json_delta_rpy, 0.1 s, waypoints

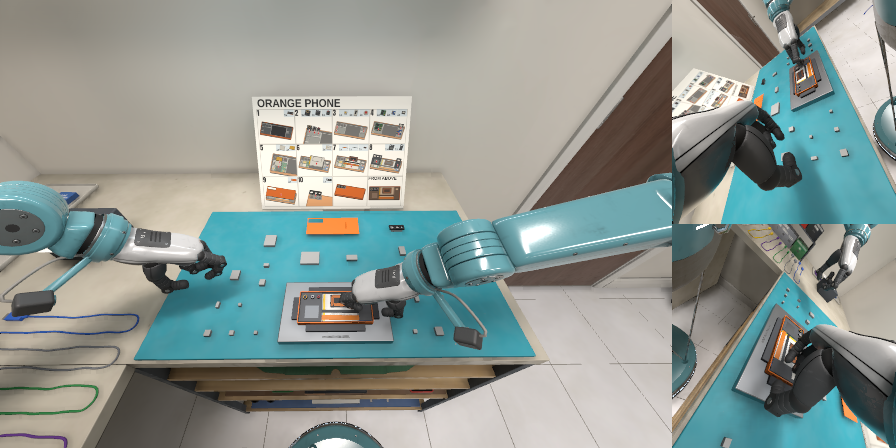R 352 -66 40, 4 -2 -100, 19 98 -1, 20, tips 17 22 107, 17 71 108, 6 43 74. L 382 246 95, 0 0 -100, -43 90 0, 14, tips 17 -27 106, 18 -67 108, 6 -43 74. Base. Head 0 46. Camera 168 0 466, 70 0 -72, 0 -100 0

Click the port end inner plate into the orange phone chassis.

{"right": {"position": {"x": 1.8, "y": 1.5, "z": 0.2}, "rotation": {"roll": -0.2, "pitch": 0.2, "yaw": -2.8}, "grip": 0.19, "thumb": {"thumb_x": 0.2, "thumb_y": 0.8, "thumb_z": 0.1}, "index": {"index_x": -0.1, "index_y": -3.7, "index_z": 0.0}, "middle": {"middle_x": 0.0, "middle_y": -0.2, "middle_z": -0.6}}, "left": {"position": {"x": 0.4, "y": -0.1, "z": -0.4}, "thumb": {"thumb_x": 0.0, "thumb_y": -0.1, "thumb_z": 0.1}, "middle": {"middle_x": -0.1, "middle_y": 0.0, "middle_z": 0.6}}, "base": {"forward": 0.3, "left": 0.4, "turn_left": 0.0}}
